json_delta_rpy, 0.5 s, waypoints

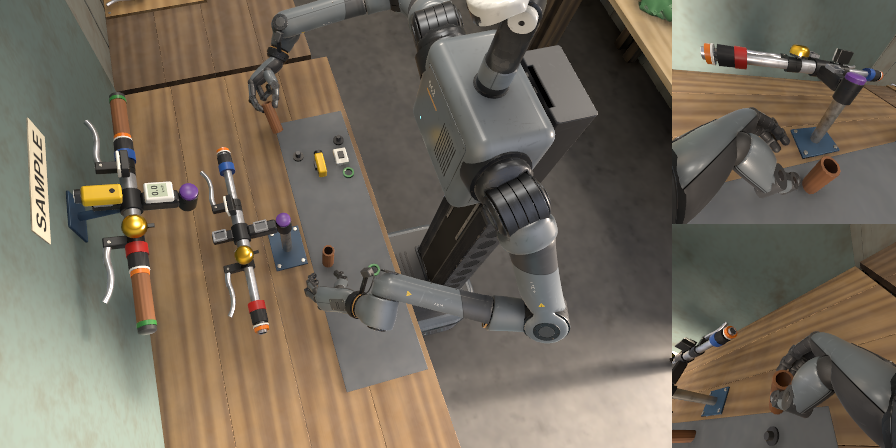R 443 -394 987, -2 91 -41, 93 -13 -34, 24, tips 17 26 123, 25 67 125, 6 67 125, -13 42 57. L 402 141 945, -10 -73 -68, -99 2 13, 42, tips 17 -18 123, 26 -77 124, 6 -77 124, -13 -40 67. Base. Camera 521 539 2210, -13 -39 -91, -97 25 3

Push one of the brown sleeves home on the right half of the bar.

{"right": {"position": {"x": 79.4, "y": -5.8, "z": 16.7}, "rotation": {"roll": 23.0, "pitch": 11.0, "yaw": -10.0}, "grip": 0.09, "thumb": {"thumb_x": 2.0, "thumb_y": 24.3, "thumb_z": -8.2}, "index": {"index_x": -1.0, "index_y": -11.9, "index_z": -4.0}, "middle": {"middle_x": 0.0, "middle_y": -12.9, "middle_z": -5.0}, "ring": {"ring_x": 0.0, "ring_y": 1.0, "ring_z": -1.0}}, "left": {"position": {"x": -21.1, "y": -36.6, "z": 16.9}, "rotation": {"roll": 2.0, "pitch": -7.9, "yaw": -5.2}, "grip": 0.46, "thumb": {"thumb_x": 0.0, "thumb_y": 1.1, "thumb_z": -0.1}, "index": {"index_x": 0.0, "index_y": -0.7, "index_z": -0.1}, "middle": {"middle_x": 0.0, "middle_y": -0.4, "middle_z": -0.1}, "ring": {"ring_x": 0.0, "ring_y": 0.0, "ring_z": 0.4}}}
